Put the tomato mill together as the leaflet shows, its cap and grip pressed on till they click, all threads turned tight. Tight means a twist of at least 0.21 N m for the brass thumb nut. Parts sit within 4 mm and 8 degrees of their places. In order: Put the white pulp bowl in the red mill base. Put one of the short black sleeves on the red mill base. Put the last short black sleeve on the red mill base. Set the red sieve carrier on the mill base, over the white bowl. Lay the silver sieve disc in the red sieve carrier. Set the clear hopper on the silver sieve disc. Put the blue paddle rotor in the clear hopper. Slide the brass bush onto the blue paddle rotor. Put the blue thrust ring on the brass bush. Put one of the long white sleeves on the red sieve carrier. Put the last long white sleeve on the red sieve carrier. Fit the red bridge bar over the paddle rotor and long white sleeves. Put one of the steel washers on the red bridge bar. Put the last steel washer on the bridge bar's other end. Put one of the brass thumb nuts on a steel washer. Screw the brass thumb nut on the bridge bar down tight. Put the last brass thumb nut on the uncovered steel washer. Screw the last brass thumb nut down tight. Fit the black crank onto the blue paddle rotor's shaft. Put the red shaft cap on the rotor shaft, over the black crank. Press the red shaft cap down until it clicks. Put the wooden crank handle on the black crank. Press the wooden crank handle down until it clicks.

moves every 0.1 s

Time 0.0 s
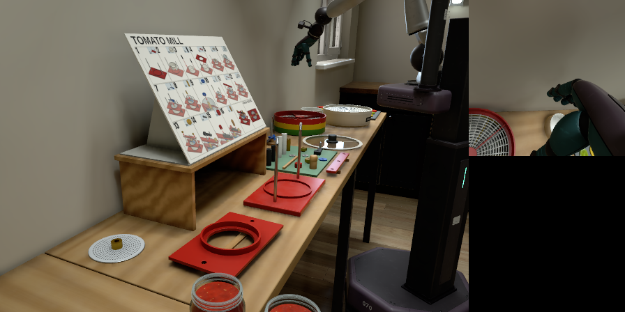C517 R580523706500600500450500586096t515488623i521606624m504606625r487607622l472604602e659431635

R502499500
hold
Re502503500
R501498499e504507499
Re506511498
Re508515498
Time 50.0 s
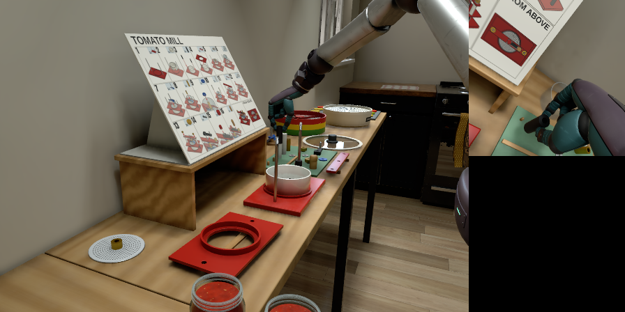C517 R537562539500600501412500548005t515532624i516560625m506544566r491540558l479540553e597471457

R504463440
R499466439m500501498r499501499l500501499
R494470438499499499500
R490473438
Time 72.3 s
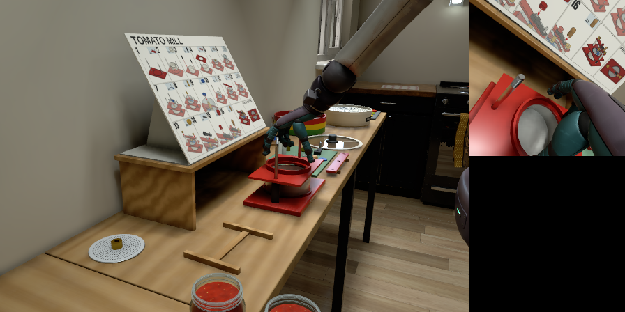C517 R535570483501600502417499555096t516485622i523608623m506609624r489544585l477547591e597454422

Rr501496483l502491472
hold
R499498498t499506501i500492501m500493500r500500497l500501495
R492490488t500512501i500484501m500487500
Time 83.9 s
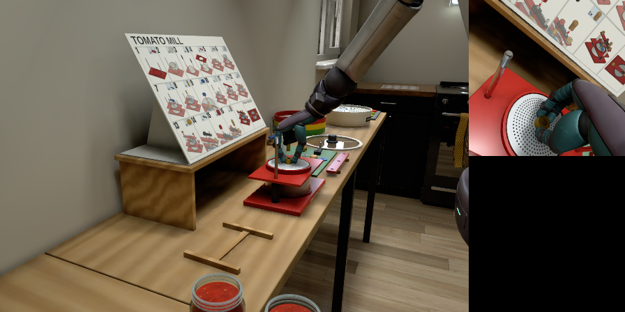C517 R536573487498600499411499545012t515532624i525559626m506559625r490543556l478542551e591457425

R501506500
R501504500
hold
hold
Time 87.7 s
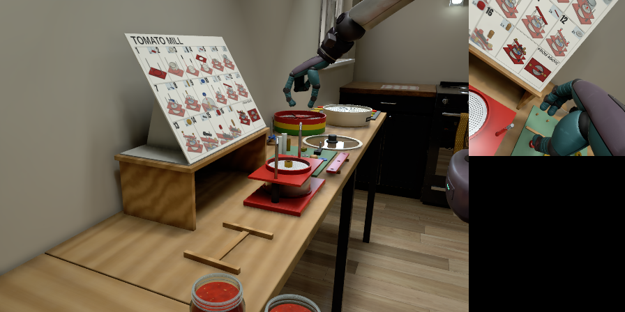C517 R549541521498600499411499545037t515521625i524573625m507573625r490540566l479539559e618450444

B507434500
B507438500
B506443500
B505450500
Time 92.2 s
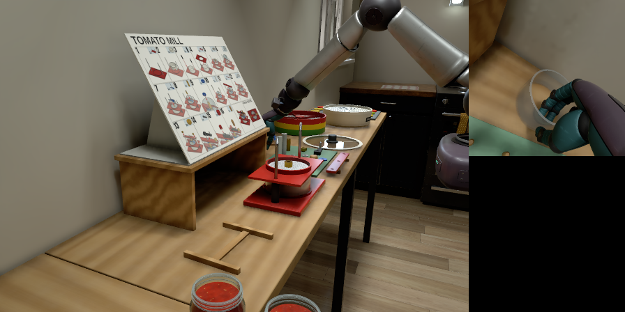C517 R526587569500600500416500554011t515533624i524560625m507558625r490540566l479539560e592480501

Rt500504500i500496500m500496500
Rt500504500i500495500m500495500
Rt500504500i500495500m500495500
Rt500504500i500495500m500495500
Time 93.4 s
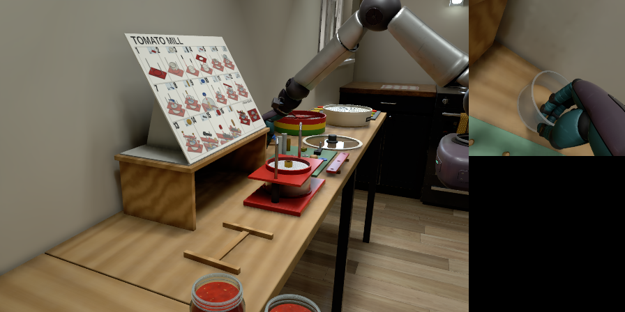C517 R526587569500600500416500554000t515539624i523553625m505552625r490540561l479540555e592480501

hold
R501498500500500502500r500501497l500500498
R501494499503500506500
R503488499506500510500e531479528
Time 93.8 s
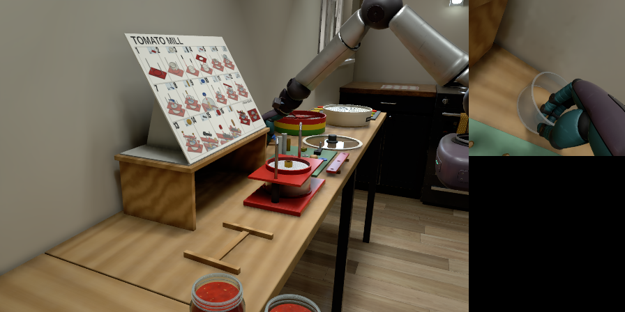C517 R525586569496600502416496554000t515539624i523553625m505552625r490541558l479540553e594479503

R504484498507500511500t502520492r500501498l500501499e539477535
R506483498506500508500e534481527
R506486496504500506500e513489501
R504486495504499506500r499501499l500501499e496493479
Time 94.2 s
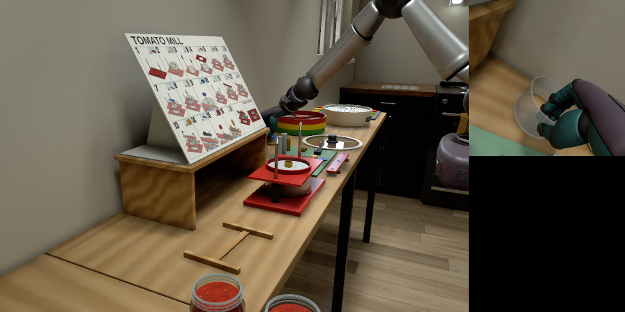C517 R527581569486599508417484554000t515539624i524554625m505552625r490542556l478541552e605472511

R503484495504499507500e488496469
R505471491504497506500e504486476
R510457483502494503500
R515446475501490501500
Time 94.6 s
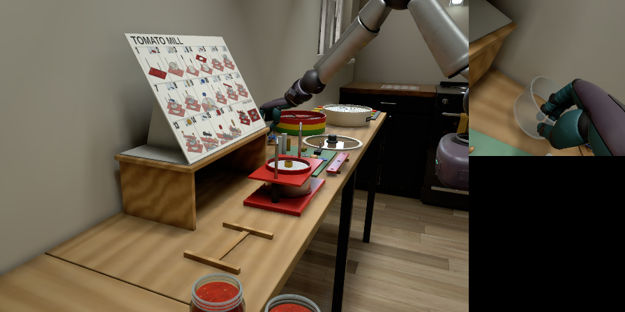C517 R528571565480597511416478549000t515539624i524554625m505552625r490543556l478542551e606467503

R520442470501488501500
R523444466501486501500
R526447463500485500500
R530450461499486499500
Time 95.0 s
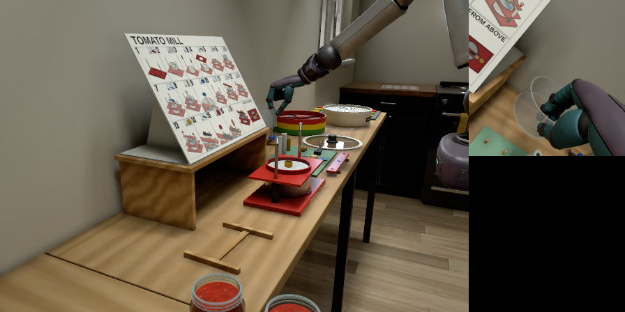C517 R535551553478597509409476534000t515539624i524554625m505552625r490543556l478542551e624455498

R533452461499487499500t501519492i498489495r500501500
R534454460499488500500
R534456459500489500500
R531460454500491500500
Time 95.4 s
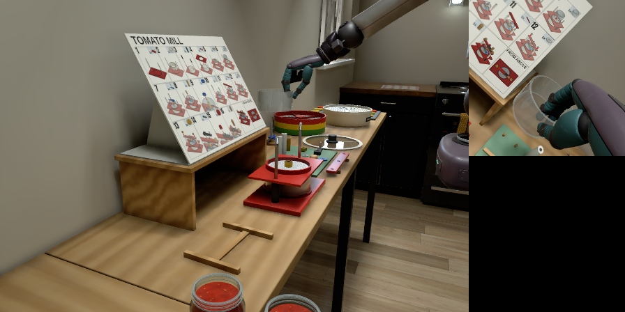C517 R546536539477597506405476522000t515539624i524553625m505553625r490543556l478542551e641448486

R526465448499493499500
R516474441
R505482437499500499500
R495492440500503500500
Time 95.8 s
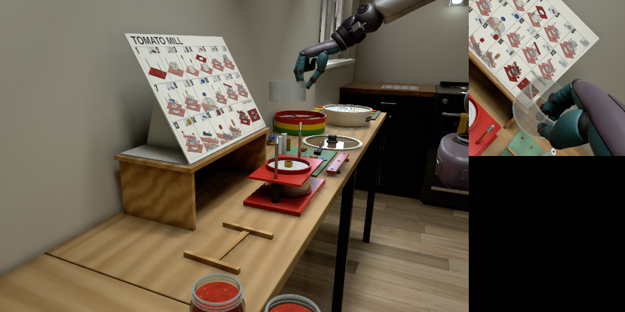C517 R551528519478597504404478518000t515539624i524553625m505553625r490543556l478542551e658446477

R488498448500505500500
R485503455500505500500
R486506461500506500500
R489510466499506501500
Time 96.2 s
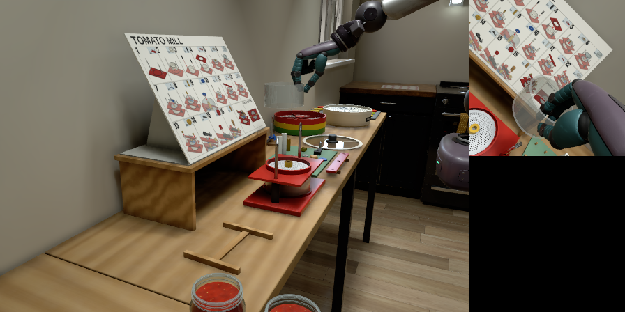C517 R546529504479598506405478524000t515539624i524553625m505553625r490543556l478542551e661446476

R491513470499506501500
R492515472499506501500
R494518473500507501500
R499523474500507501500
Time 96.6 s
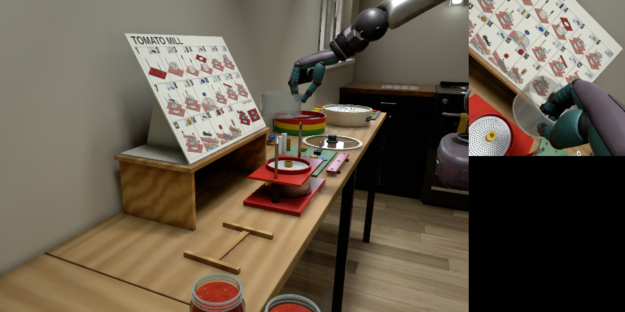C517 R543535494479598507408478531000t515539624i524553625m505553625r490543556l478542551e658446478

R502528475500507501500
R506534477500508501500
R509542476500508501500t501519493i496488495m500488494
R512548477500508501500
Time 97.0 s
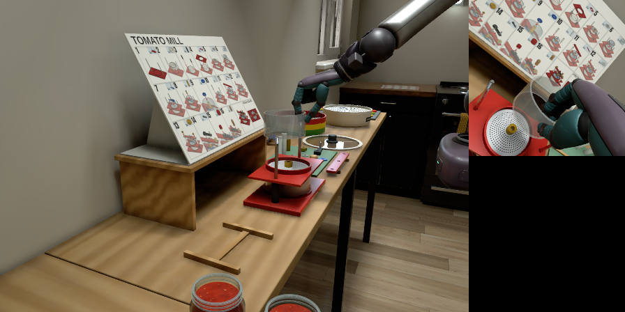C517 R545548485480597509411478539000t514539624i523554625m504552626r490543556l478542551e651447480

R511546480500507501500
R509537486
R506522493i499488495m502488493
hold
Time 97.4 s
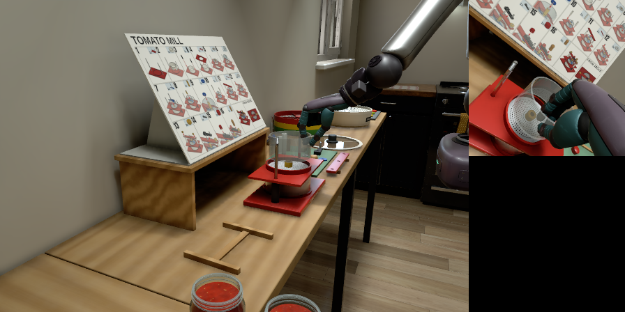C517 R548560481480597510413477544000t514539624i523553625m506552626r490543556l478542551e639448481

R502501500
Rt500519492m498491495
hold
hold
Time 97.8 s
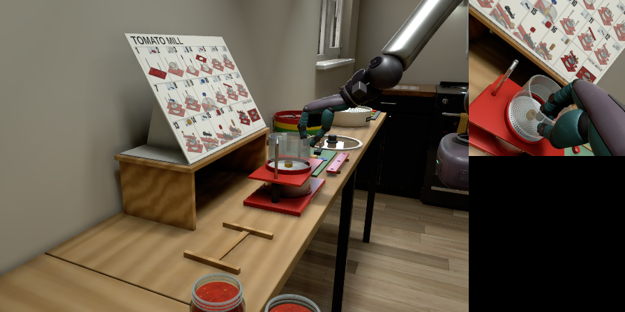C517 R548560481480597510413477544000t515539624i524553625m507553626r490543556l478542551e639448481

R501501501
R501503501501501500500
R501505501502501500500m498489494
R501506501503500501500
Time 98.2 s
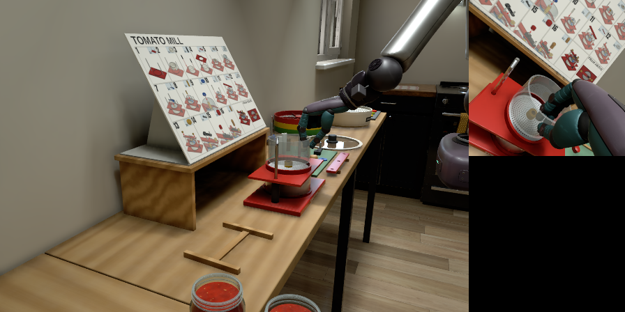C517 R548561481480597512413477544000t514539624i524553625m507553626r490543556l478542551e637449482

R501506501502500501500
R501507501
R501506501
R501507500t501518493m499488493
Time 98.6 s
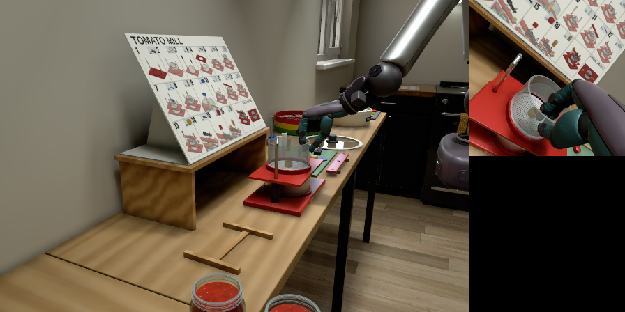C517 R548564481479597513413476544000t514539624i524553625m507553626r490543556l478542551e634449482

R501506500
R501506500
R501505500m497490494
R501499500
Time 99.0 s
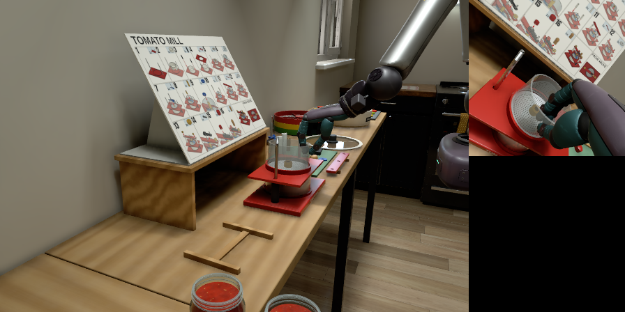C517 R548565481479597513414475544000t514539624i524553625m508552625r490543556l478542551e632450482

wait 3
Rt502519493m498489494
hold
hold
R501498501502500499500
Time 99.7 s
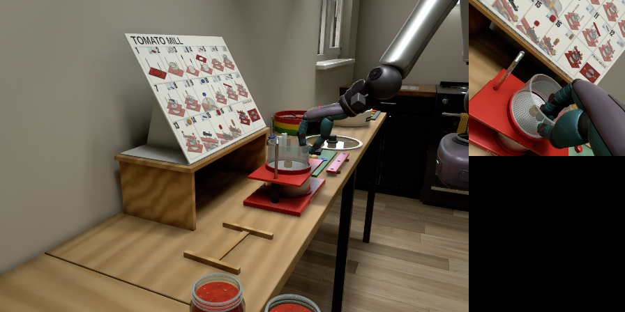C517 R548565481479597513413476544000t514539624i524553625m507553626r490543556l478542551e632450482

R500495501503501498500
R500494501503501497500
hold
R501498500501500499500
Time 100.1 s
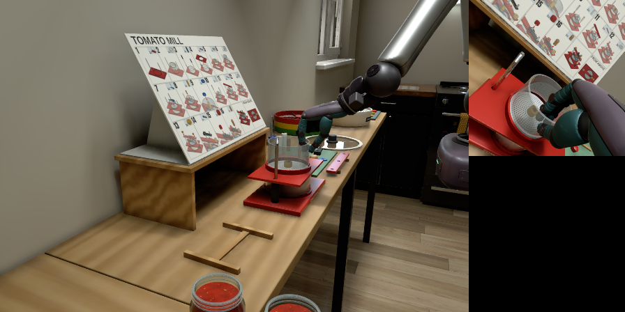C517 R547564481482597516413477544000t514539624i524553625m507553626r490543556l478542551e633450482

R502499500
Rt503519492m498488493
R502499501
hold
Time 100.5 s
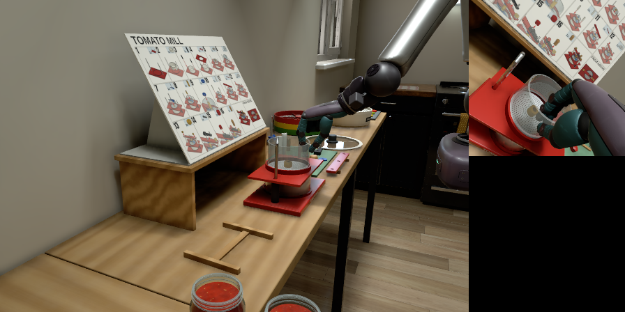C517 R547564481482597516413477543000t515539624i524553625m509553625r490543556l478542551e633450482

hold
hold
R502499502
hold
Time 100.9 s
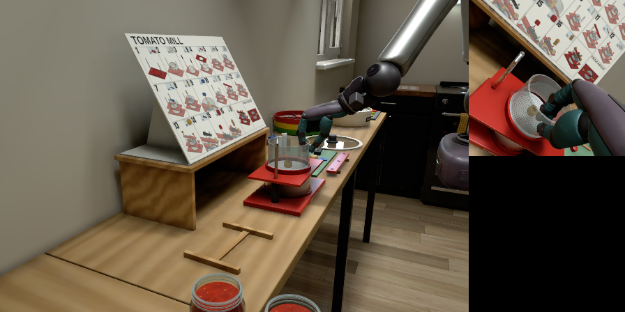C517 R548564481482597516413477544000t515539624i524553625m509553625r490543556l478542551e633450482

hold
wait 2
R501500500
R501502500501499501500t504519492i497490495
R501504500
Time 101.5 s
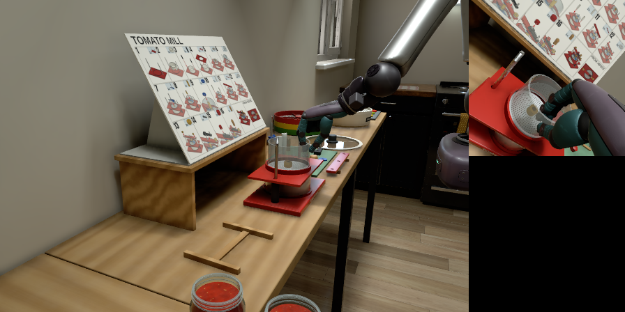C517 R548564481482597517413477543000t515539624i524553625m509553625r490543556l478542551e633450482

R501505501
R501506501
hold
hold
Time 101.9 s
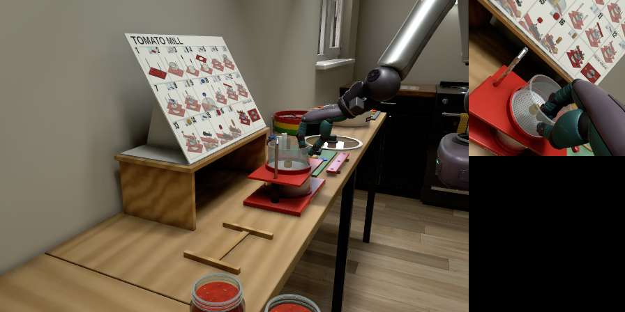C517 R548566481482597517413476543000t516539624i524553625m509552625r490543556l478542551e630451482

hold
R502500501t503517494i498491496m496488493
Rt501508498i499496499m498495498
Rt500499500i500501500m501500500
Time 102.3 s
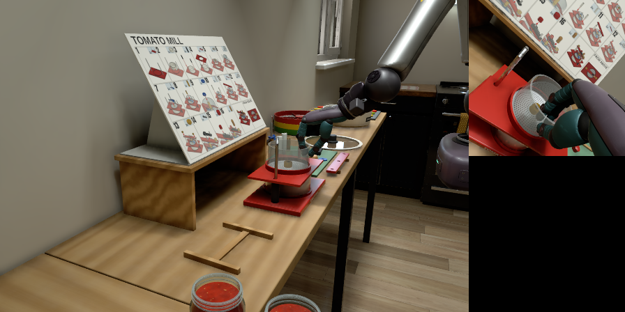C517 R548566481482597517413476543000t515539624i524554625m507553626r490543556l478542551e630451482

Rt501498500i500503500m502502500
R501499500t500496499i500504499m502504499
R501499500t500487500i501513500m501516499r500499502l500499501
Ri500511500m499514499r500498506l501498505
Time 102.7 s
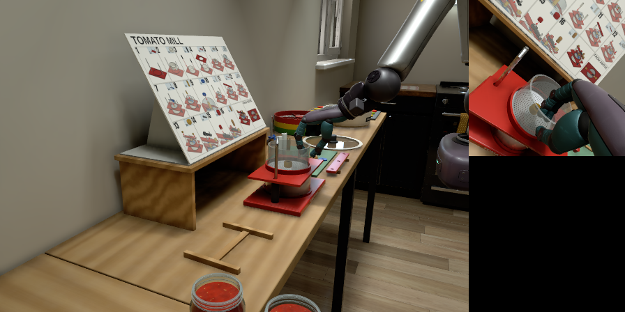C517 R548566481482597517413476543018t515530624i525563625m510563625r490543557l478541552e630451482

Rt500493501m498509500r500499504l500499504
Ri499502500m497501500r500498506l501498504
Rr500499505l501498503
Rr500498503l501499503
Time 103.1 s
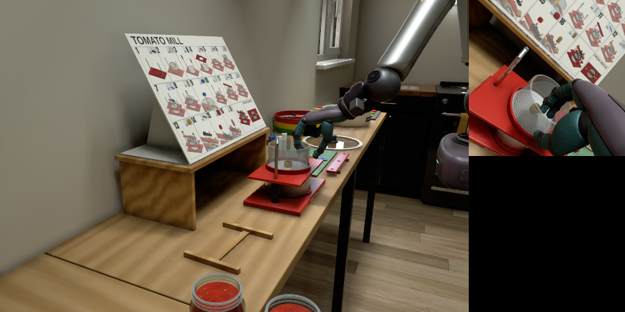C517 R548566481482597517413476543026t516526625i524567625m507568625r490540564l479538557e630451482

R501491501r500500502
R501479502
R502470506l500500501
R502468510
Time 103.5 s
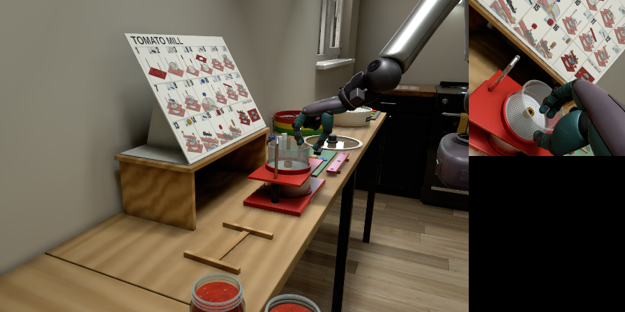C517 R548560482482597517413476543026t516526625i524567625m507567625r490540566l479539559e636449481

R502475510
R501485507499500500500
hold
hold
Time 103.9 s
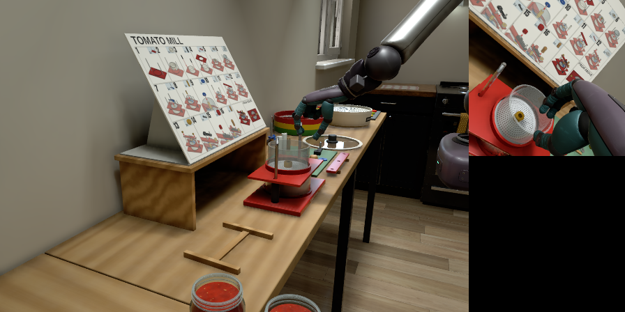C517 R548555484482597516413476543026t516526625i524567625m507567625r490540566l478538559e643448481

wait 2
Rt499498500i500503501m500498499
Rt499489502i498514503m499488491
Rt499475501i496527502m499479475
Rt500468499i494532498m499479462
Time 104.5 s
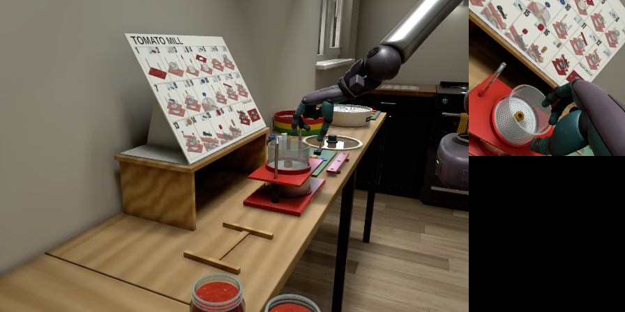C517 R548555484482597516413476543045t514509626i521588628m505549607r490540566l478538559e643448481

Rt501473497i494523496m501491465
Rm501499478
Rm500500489
Ri499501499m500499495
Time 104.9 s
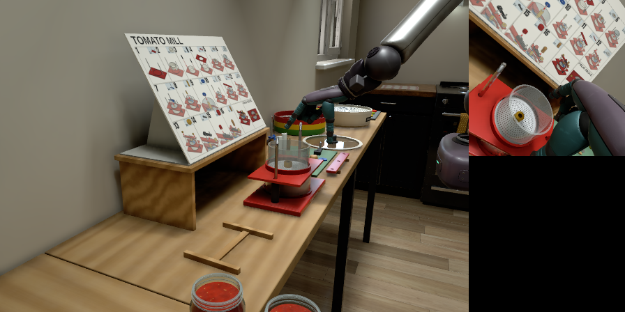C517 R548555484482597516413476543071t515489623i516605624m506544576r490540566l478538559e643448481

Rt500503501i499498501
R501500513t500516501i499488501
R499500530500501500500i500488501
R498499549499502499500i500488500
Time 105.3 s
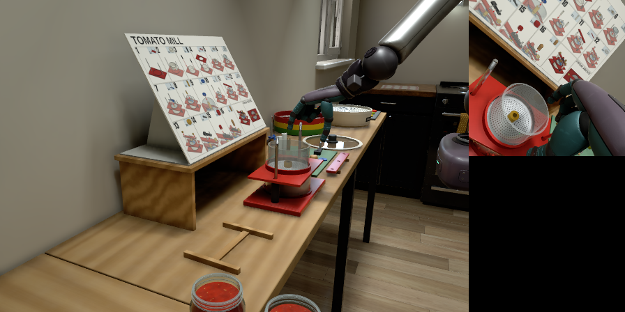C517 R547555490482597517413476543050t516503625i515592626m506544575r490540566l478538559e643448481

R497499560498502498500t500510500i500489500
R497499566498502498500t500514500i500489500
R497500568498502498500t500514500i500489500
R497500568498503498500t500510500i500488500
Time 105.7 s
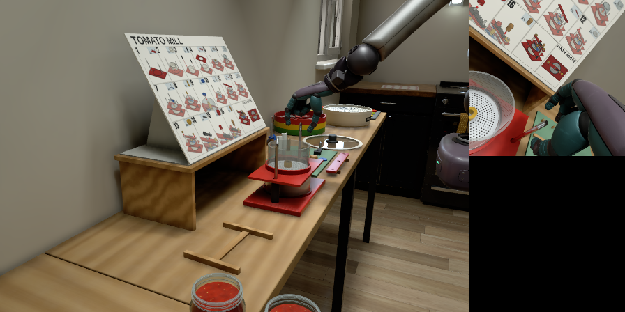C517 R546555512485598514413480546029t515517625i515578626m506544575r490540566l478538559e642448484

R497500568498503498500t500509500i500488500
R497500566498503498500t500508500i500494500
R497500565498502498500t500503500i500494500
R496500564498502498500t500504500e491509538
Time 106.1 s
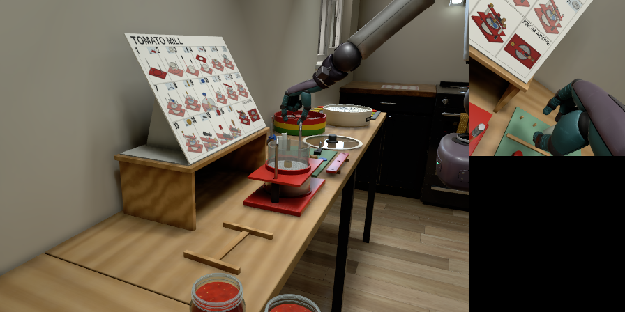C517 R545556534488599512414484549016t515525625i515569626m506543575r490540566l478538559e637450490

R496500565498502498500t500505498i500492498m500500499e497512550
R497500567497503498500t500502500i500498500e504516560
R497500568497503498500
R498500568497503498500m500500501
